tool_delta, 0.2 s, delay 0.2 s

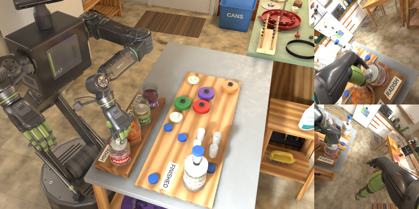R -367 710 631, 0 100 0, 83 0 -56, 96, tips 15 -12 123, 21 106 124, 4 106 125, -13 107 122, -28 104 102. L -143 849 734, 1 100 -1, -71 1 70, 8, tips 16 -30 124, 16 -61 126, 7 -45 63, -10 -43 56, -22 -42 51. Base. Camera 991, 0 68 74, 100 0 0

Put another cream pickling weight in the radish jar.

R500500500 L500500517500500500492t501489497i501511497m500500500r500500500l500500501 B500500500
